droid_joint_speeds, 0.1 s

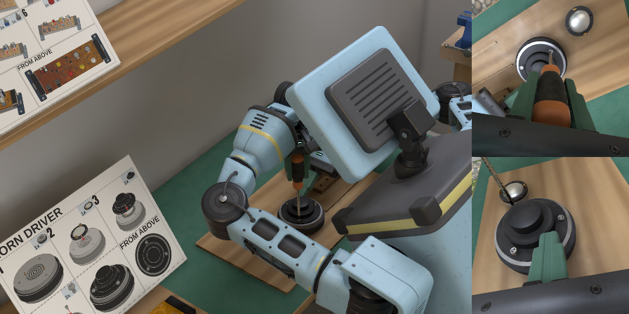R joints 107 54 -82 110 122 -45 -54, 489 -89 68, 0 85 -53, 100 1 1, 0. L joints 132 9 -72 94 -79 109 -133, 443 -12 202, -1 1 -100, 66 75 0, 29. Torso joints 312. Base. Camera -456 1145 1360, 55 -58 -60, -76 -64 -7

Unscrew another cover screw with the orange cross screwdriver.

[-0.06, -0.02, -0.01, -0.05, 0.01, 0.01, -0.06, 1.00, 0.07, 0.05, -0.20, -0.02, 0.04, -0.19, 1.75, 1.00, 0.021, 0.000, 0.000, 0.00]
